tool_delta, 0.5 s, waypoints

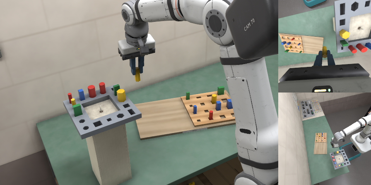R -47 563 962, -6 98 17, -94 0 -35, 15. Camera 1738, -4 56 83, 100 7 0

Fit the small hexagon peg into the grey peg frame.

R563655461499501492493
